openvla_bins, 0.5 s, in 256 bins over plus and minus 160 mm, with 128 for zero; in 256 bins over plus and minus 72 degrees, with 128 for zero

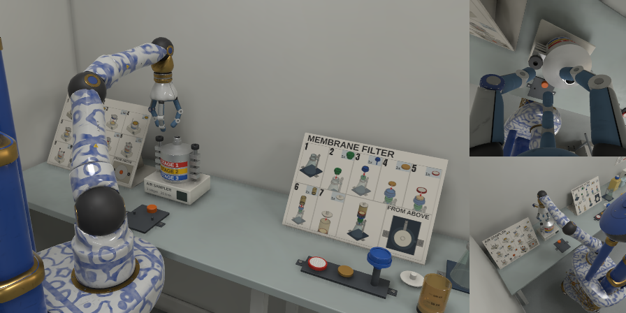R -237 -108 1454, -3 92 40, 84 24 -49, 41, tips 0 -29 146, 25 14 146, -25 15 147. Base. Camera 724, 4 -92 -39

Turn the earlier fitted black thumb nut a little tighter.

159 130 112 130 50 94 75 128 128 128 128 128 128 128 128 128 128 128 128
